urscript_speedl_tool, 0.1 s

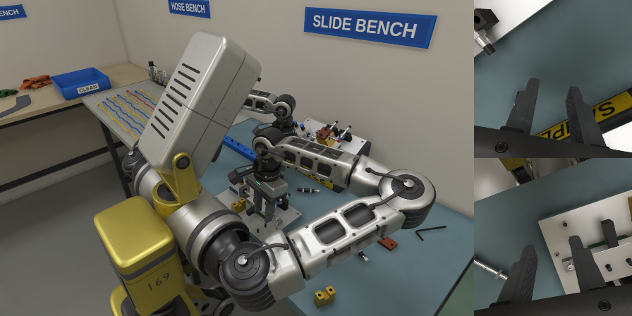R 35 555 567, -8 100 -4, -55 -1 84, 36. L 118 572 812, 0 100 0, 11 0 99, 31. Base. Camera 659, -3 55 83, 100 6 0

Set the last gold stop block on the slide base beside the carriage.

speedl(in_tool([-0.021, -0.287, 0.008, -0.08, 0.22, 0.22]), a=5) # right
rq_move(172) # right
speedl(in_tool([0.000, 0.000, 0.000, 0.00, 0.00, 0.00]), a=5) # left
rq_move(184) # left
set_base([0.000, 0.000, 0.00])
